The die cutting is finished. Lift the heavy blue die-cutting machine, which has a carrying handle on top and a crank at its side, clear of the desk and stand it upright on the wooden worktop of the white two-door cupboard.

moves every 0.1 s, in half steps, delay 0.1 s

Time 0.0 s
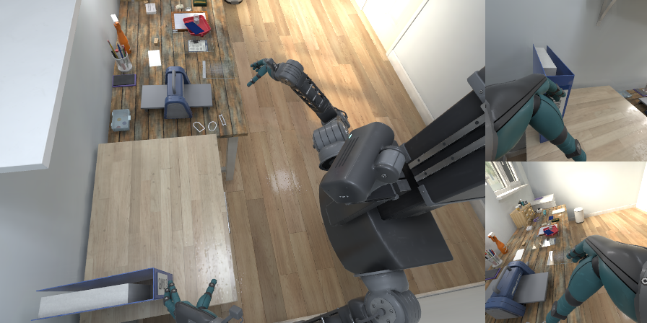C563 R526706455431572507518507598096t515488623i521606624m504606625r487607622e623730415 L481701252494571570600503506096t515512623i521394624m504394625r487393622e561741212

hold
Rt507504501i500503499m500501500
Rt537527501i501509496m500509499r500504499
Rt557557487i503525486m500522495r499513495
Rt549581466i505530479m500538483r497528485
Rt509586453i504527478m500535479r496530480
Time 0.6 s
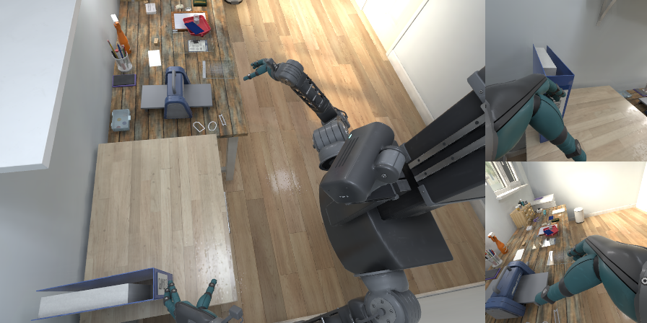C563 R526706455431572507518507598088t553514623i522616620m504617624r487612620e623730415 L481701252494571570600503506096t515512623i521394624m504394625r487393622e561741212

Rt486560464
Rt480531481i501505495r498509492
Rt489509495i500499500
Rt497502499i499482509m501489508r500496504
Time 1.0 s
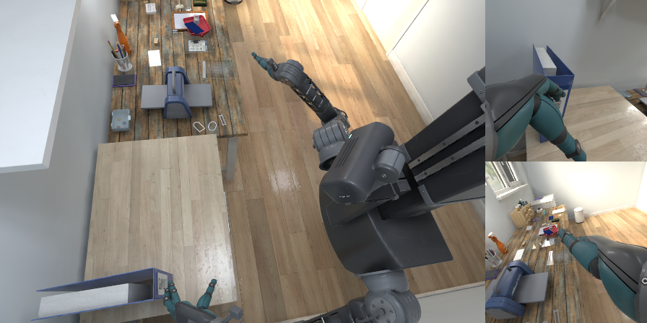C563 R526705455431572507518507598031t563600576i526639602m504652604r483642600e623730415 L481701252494571570600503506096t515512623i521394624m504394625r487393622e561741212

Rt502497502i498460509m501464517r502476513
Rt504495504i498450499m501444510r503453512
Rt504495504i499464492m500451498r503451502
Rm500471492r502465494
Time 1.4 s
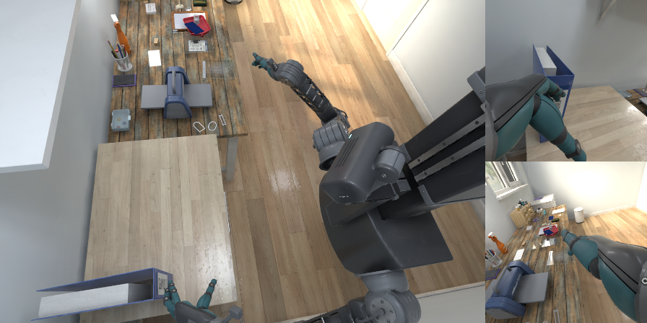C563 R526706455431572507518507598000t561599577i524597613m505614620r485616614e623730415 L481701252494571570600503506096t515512623i521394624m504394625r487393622e561741212

Rt502498501i500495497
Rm500495498r500493497
Rm500498499r500496498
B498500494
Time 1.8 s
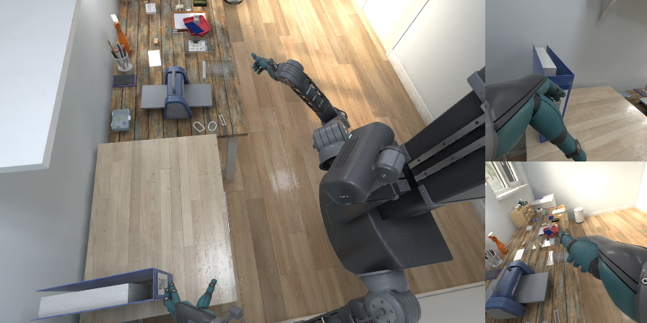C563 R526706455431572507518507598000t564596579i523581605m505585611r487581607e623730414 L481701252494571570600503506096t515512623i521394624m504394625r487393622e561741212

Rr500499499 B493500479
B488500462
B485500453
B486499456
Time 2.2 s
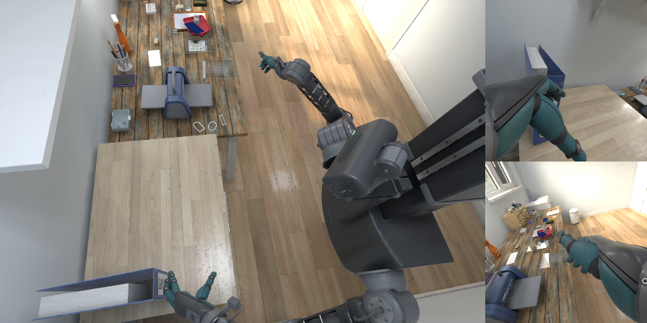C563 R537706460431572511523507597000t565596580i523580605m505584611r487578606e632730414 L480701260498571570600503500096t515512623i521394624m504394625r487393622e558741215

B490499470
B496500488
hold
hold
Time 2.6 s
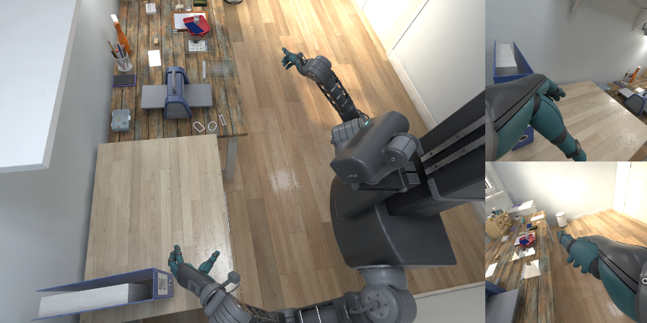C563 R558705467433572518532507594000t565596580i523580605m505584611r487578606e647730412 L482701273504572570600503491096t515512623i521394624m504394625r487393622e555741221

hold
hold
hold
hold
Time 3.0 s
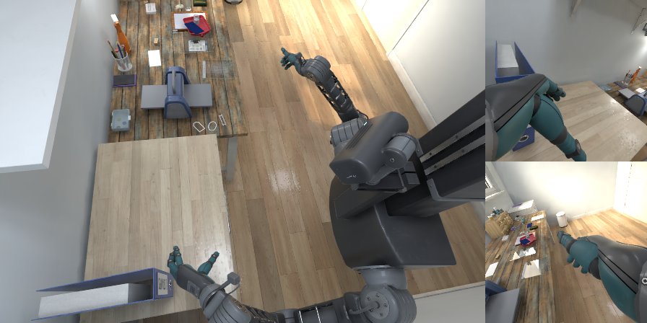C563 R556706467433572517532507594000t565596580i523580605m505584611r487578606e646730412 L482701272504571570600503491096t515512623i521394624m504394625r487393622e555741221

hold
R494504503506494501500 L510488505502504504500
R488508505512486499500 L521474512501508510500
R481514508518480500500 L531460519501510514500
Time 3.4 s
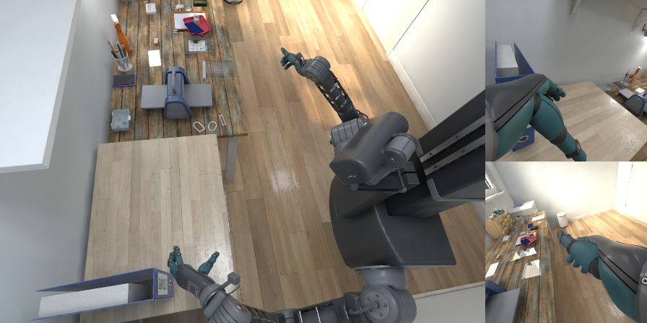C563 R556706467432571517530506595000t565596580i523580605m505584611r487578606e646730411 L482700273504571570599504490096t515512623i521394624m504394625r487393622e555741221

R475516512522474500500 L538452523503514516500
R473518514524472500500 L542446524504516518500e488490499
R471518514524472500500 L544442526504516520500e488484479
R469518513524472502500 L546442526502516520500e485480483
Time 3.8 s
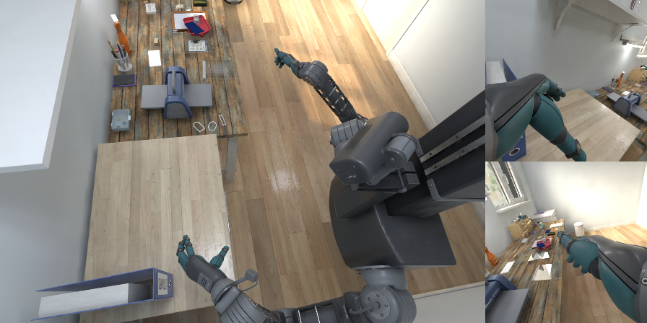C563 R551709469430569516513491599000t565596580i523580605m505584611r487578606e650732406 L490690277502570571597517481096t515512623i521394624m504394625r487393622e553739222

R469520513526472502500 L546442526502516520500
R469520515526472500500 L546442528504518520500
R466520517526470500500e514486503 L544442528504518518500
R464522517524470502500e513480511 L544442526504516518500
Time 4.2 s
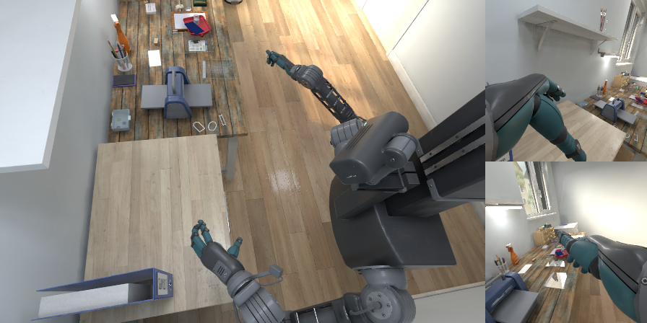C563 R544713472426566513492472596000t565596580i523580605m505584611r487578606e652732403 L500677283499569572590532470096t515512623i521394624m504394625r487393622e549735220

R462522517524472502500e511476517 L544442526504516520500
R460522519524472500500e508468527 L546442526504518520500e477468490
R458524518524470500500e499470534 L546442526504518520500e476464480
R456526518526470500500e491474537 L544444526504516520500
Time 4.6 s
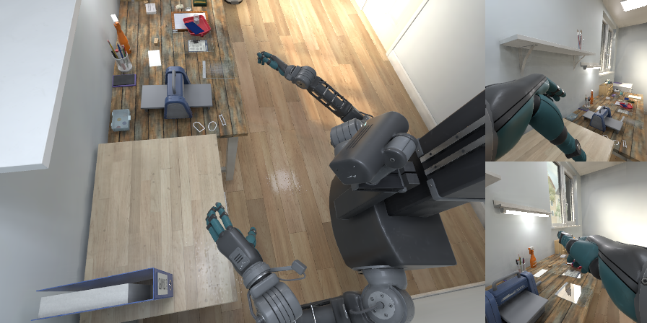C563 R535718476424564509472455585000t565596580i523580605m505584611r487578606e654726408 L509664289498567574580546460096t515512623i521394624m504394625r487393622e544730222

R456526520524472502500e486468543 L542446526504516518500
R466518517518480502500e491464539 L531458519503512514500
R479512512512488501500e495468530 L521474512501508510500
R484512505508490501500e496466528 L515482507501506506500e492486499
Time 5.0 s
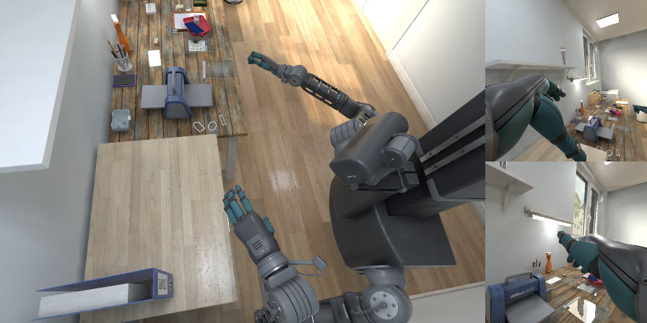C563 R526723480422563504457442569000t565596580i523580605m505584611r487578606e652719416 L517653294497565576568557453096t515512623i521394624m504394625r487393622e538723223

R483510507508490501500e496460528 L513482509501506506500e493484489
R481510506508490499500e493462530 L513482509501504506500e493482485
R481510508508492499500e488472525 L513482507501504506500e493482487
R481512512510492499500e473526506 L515478507501506506500e490482495
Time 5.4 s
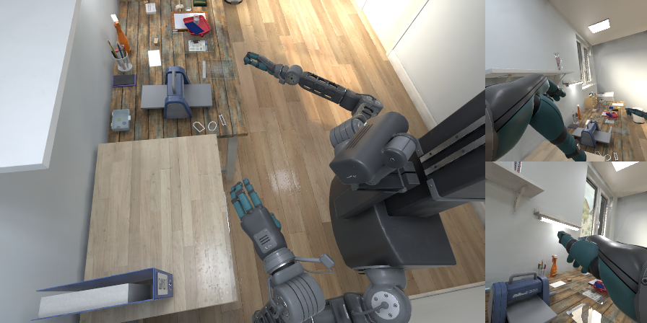C563 R523725481422562502452438561000t565596580i523580605m505584611r487578606e651711422 L521649296497565576563560451096t515512623i521394624m504394625r487393622e537720221

R477516516512488501500e455574488 L517478510501508508500
R471520512512486501500e443580487 L519476512501508508500
R469518513512486501500 L517476512501506508500
R456526522516482499500 L519476512501506508500
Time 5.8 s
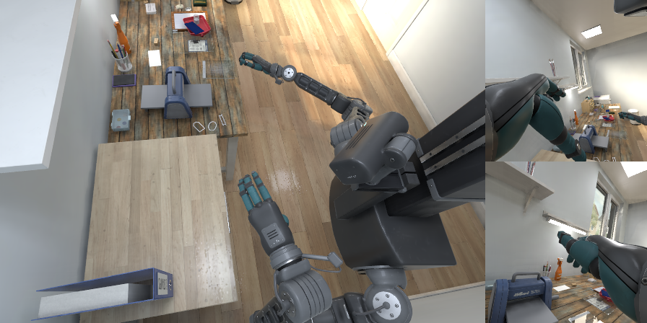C563 R517729483422562501447433552000t565596580i523580605m505584611r487578606e643722422 L524644298497564577557564449096t515512623i521394624m504394625r487393622e534716222

R437538529522476500500 L519474510503508508500
R423544534524474500500 L513480507501506506500
R419546535522476500500
R431540532518480500500
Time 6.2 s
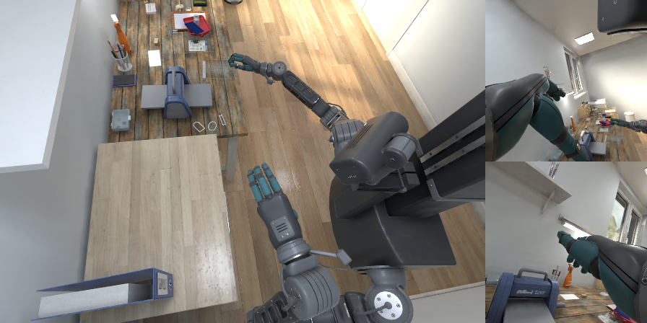C563 R504736489422562496440427533000t565596580i523580605m505584611r487578606e620733422 L528639301497563578551568447096t515512623i521394624m504394625r487393622e532712224

R448530526514486499500
R469518515508494499500
R488508505
hold
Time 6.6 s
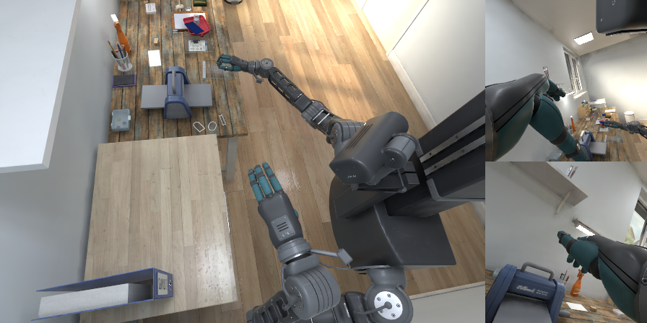C563 R492742494422562493438424518000t565596580i523580605m505584611r487578606e601731426 L528639301497563578551568447096t515512623i521394624m504394625r487393622e532712224

R502502500500500500500
hold
hold
hold
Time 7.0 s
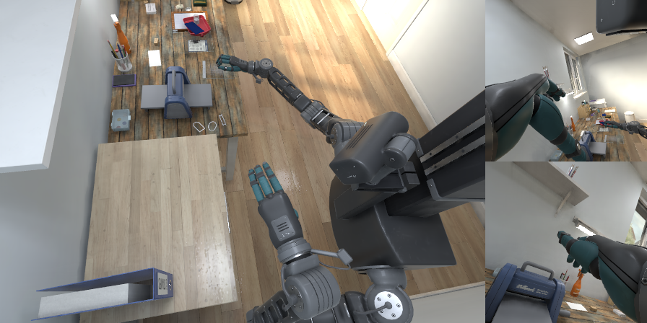C563 R492743494422562494437424517000t565596580i523580605m505584611r487578606e601731426 L528639301497563578551568447096t515512623i521394624m504394625r487393622e532712224

B505500500
B515502500
B527504500
L496498500500500502500 B540506500
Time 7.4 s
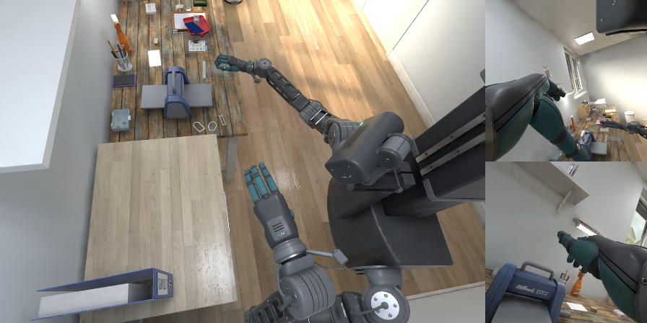C563 R489743494422563494437424518000t565596580i523580605m505584611r487578606e598731426 L525639300498563578551568447096t515512623i521394624m504394625r487393622e529712224

B550508499
B557509499
B562509499
B563509499
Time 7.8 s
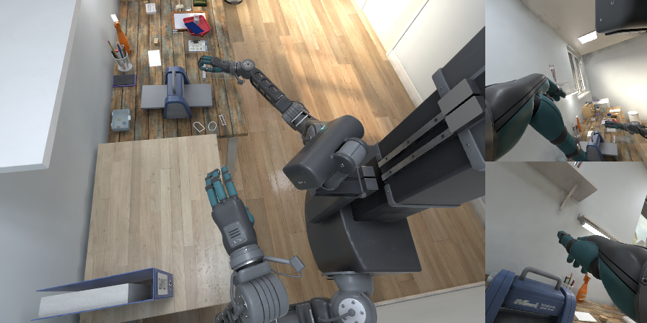C563 R467743490422562494438424518000t565596580i523580605m505584611r487578606e578731423 L502639297497563578550568447096t515512623i521394624m504394625r487393622e509712221

B561509499
B555509500
B548508500
B538506500
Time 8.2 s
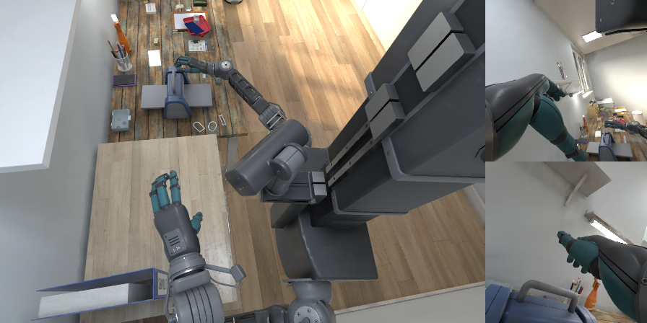C563 R441743486422562494438424518000t565596580i523580605m505584611r487578606e552731419 L476639293497563578550568447096t515512623i521394624m504394625r487393622e482712217

B526504499
B513502499
hold
hold
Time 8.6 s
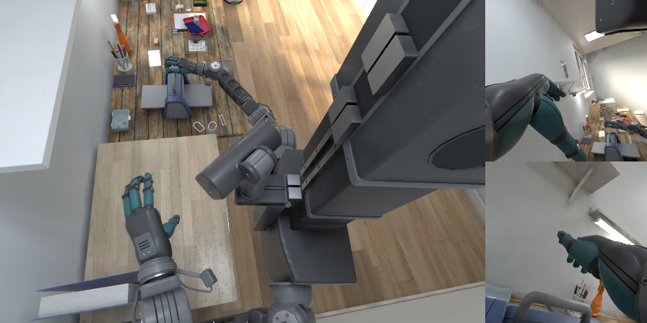C563 R431743485422562494438424518000t565596580i523580605m505584611r487578606e540731417 L466639292498563578550568446096t515512623i521394624m504394625r487393622e470712215

hold
hold
hold
hold
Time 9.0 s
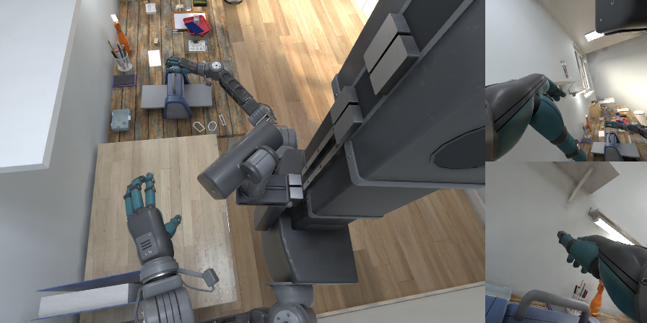C563 R432743485422563494438424518000t565596580i523580605m505584611r487578606e540731417 L467639292497563578550568446096t515512623i521394624m504394625r487393622e470712215

R498504500
R482526500
R468552499
R468562499
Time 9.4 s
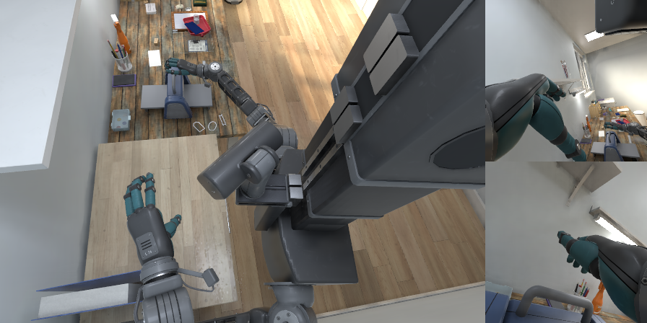C563 R430747485422563494438424518000t565596580i523580605m505584611r487578606e538732416 L467639292497563578550568446096t515512623i521394624m504394625r487393622e470712215

R480560500
R490556501
R496550502
R500538500
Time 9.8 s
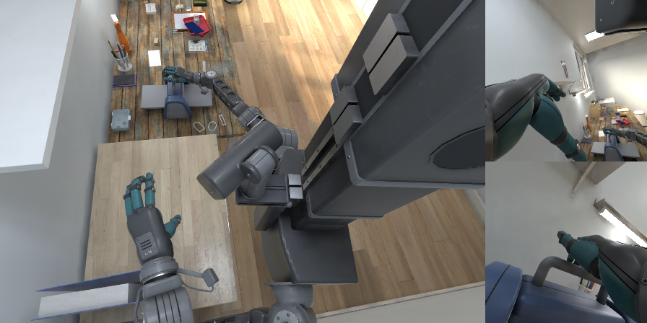C563 R426759485422562494438424518000t565596580i523580605m505584611r487578606e528732415 L467639292497563578550568446096t515512623i521394624m504394625r487393622e470712215

R502528500
R502516500
hold
R502510498t499499502
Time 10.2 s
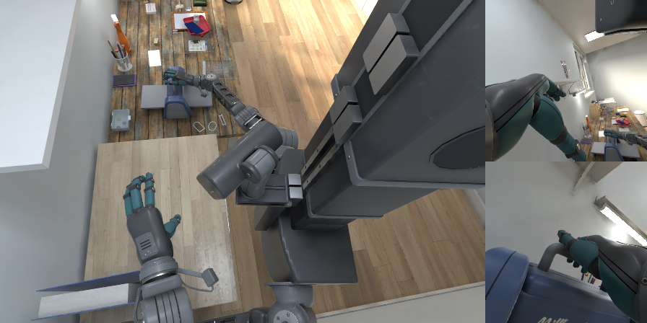C563 R426763485422562494438424518000t565596578i523580605m505584611r487578606e525731414 L467639292497563578550568447096t515512623i521394624m504394625r487393622e470712215

Rt499499503
Rt499499502i499487493m500485492r501487492
hold
Ri499488492m500486492r501487492
Ri500490491m500489490r500489490
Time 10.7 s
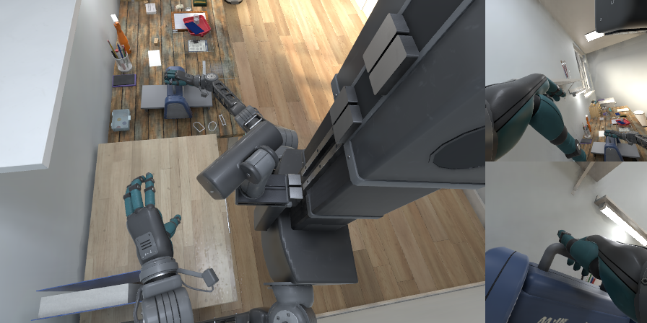C563 R426763485422563494438424518000t565596578i523570600m505572605r488568599e525731414 L467639292497563578550568446096t515512623i521394624m504394625r487393622e470712215

Ri500491490m500490489r500490490
Ri500492490m500492489r500492489
Ri500494490m500493489r500494489
Ri500494490m500493488r500500501
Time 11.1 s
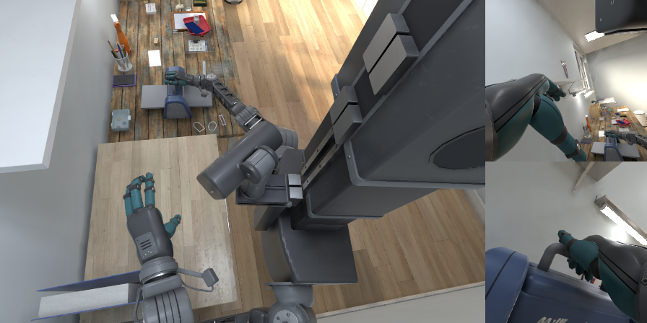C563 R426763485422563494438424518000t565596578i522558588m505559592r488555587e525731414 L467639292497563578550568446096t515512623i521394624m504394625r487393622e470712215

Ri500499499m500493488
Ri500502502m500494488
Ri500500499m500500499r500499499
Ri500499499m501500500
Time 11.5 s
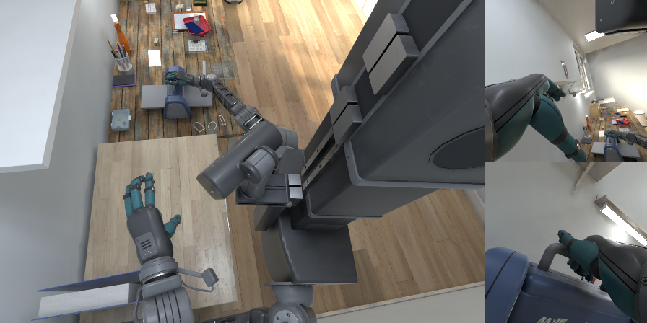C563 R426763485422563494437424518000t565597578i522555583m505551576r488555588e525731414 L467639292497563578550568446096t515512623i521394624m504394625r487393622e470712215

Ri500499498m500500499
Ri500499498m500500498r500498497
Ri500499497m500500498
R502504498m500500498r500498497
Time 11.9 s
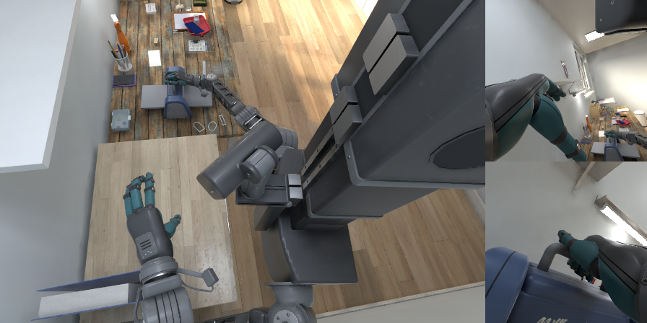C563 R426763485422563494437424518000t565596578i522554582m505551575r488554585e525731414 L467639292497563578550568447096t515512623i521394624m504394625r487393622e470712215

R500496498i500499497m500500497r500498497
R498486498502500500500i500499497m500500497
R496476500506500501500i500499497m500500497r500499497
R494460503508500501500i500499497m500500497r500499497
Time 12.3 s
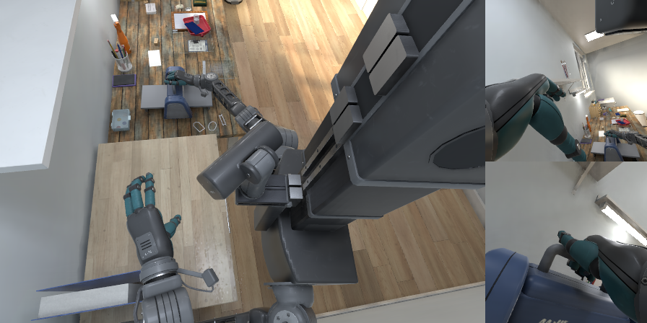C563 R426763485423563494437425517000t564596579i522552581m505551572r488552582e525731414 L467639292497563578550568446096t515512623i521394624m504394625r487393622e470712215

R490444505510500501500i500499496m500500497
R485422509514500503500t499500500m500500497r500499497e523494510
R482400519516502503500t496502499i500500494m500501496r500499497e527488516
R484388525518502500500i500500494m500501495r500499497
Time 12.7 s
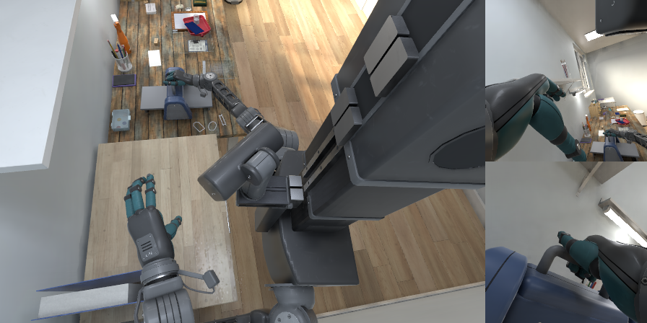C563 R424760483423563497437424513000t563596580i522548581m505546571r488549579e527732415 L467639291498563577550568446096t515512623i521394624m504394625r487393622e470712215

R486394523518500496500t501499501m500502495r500499496
R488404517514500495500t504498502i501500495m500502495
R491418511512500495500i501500495m500502495r500499497
R495436510i500500495
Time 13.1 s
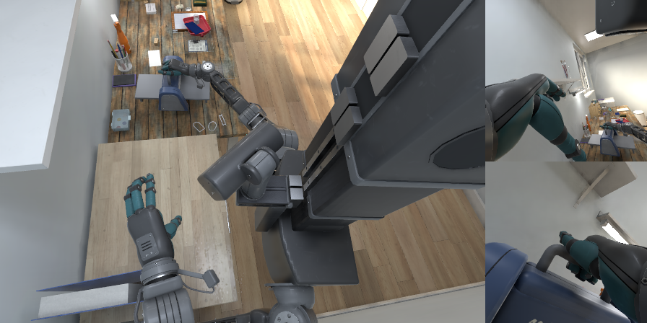C563 R421743486422562503438422507000t563597579i522546579m505544568r488546576e529729417 L467639292498563578550568446096t515512623i521394624m504394625r487393622e470711215

R497446510i500500495m500502495r500500497
R497458512i500500495m500502495r500500497
R499466510i500500495r500500497
Ri500500495m500502495r500500497
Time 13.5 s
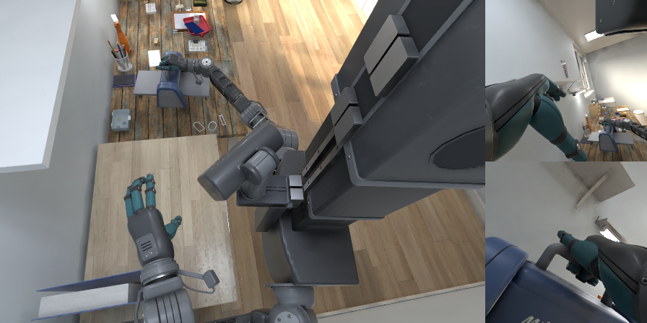C563 R421737486421562504439421506000t565596579i522544578m505542565r488543574e530728418 L467639291498563578550568446096t515512623i521394624m504394625r487393622e470712215

Ri500501494r500500497
R499472508i500501494m500502495r500500497
R498464496505498492500i500501494r500500496
R498456478505496492500i501501495m500503495
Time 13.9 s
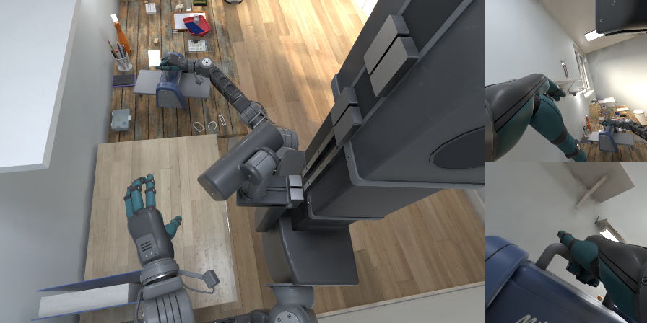C563 R421737486421561504439421506000t564597579i522543576m505541563r489540572e530728418 L467639291498563577550568446096t515512623i521394624m504394625r487393622e470712215

R498448456505496492500i501501495m500503496r500500497e553494511
R503430440503494492500i500501495m500503496r500500497e563492511
R503426424503492492500m500503496r500500497e565490512
R493444415505492492500i500501494m500503496r500500497e565486514
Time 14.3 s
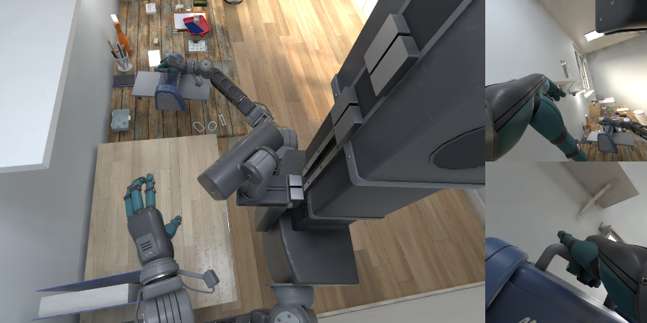C563 R421732476421561502439421504000t564596579i522541575m505540561r489539569e538731417 L467639291498563578550568446096t515512623i521394624m504394625r487393622e470712215

R492460407505492490500m500503496r500500497e563480515
R496464403505492490500m500503496r500500497e559478515
R496460401505490492500i500501494m500503496r500500497e553474517
R496468403505488492500m500503496r500500497e546468520
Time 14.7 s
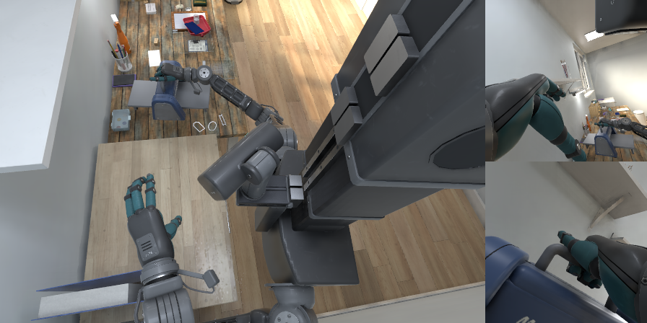C563 R420726455421562498438421501000t564597579i522540574m505539559r489537567e549732416 L467639291498563578550568446096t515512623i521394624m504394625r487393622e470712215

R498474403505488492500m500503496r500501496
R498476403505490490500m500503496r500501496
R498478403503490490500m500503496
R504464406503490490500i501501495r500501497
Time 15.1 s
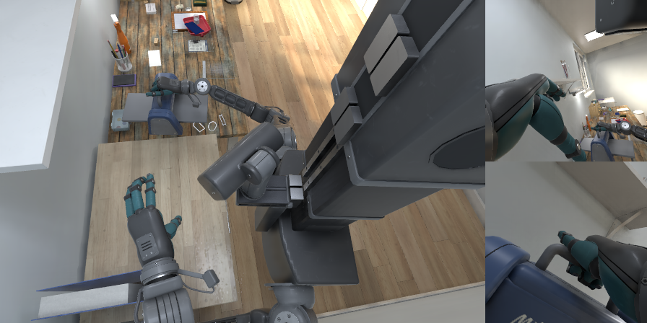C563 R420725433422562493438422496000t564597579i521539573m505538557r489536564e556731416 L467639291498563578550568446096t515512623i521394624m504394625r487393622e470712215

R504464406505492490500r500501497
R500470408507490493500i500501494
R498480407505490492500r500501497
R498478405505490492500r500501497e478544472
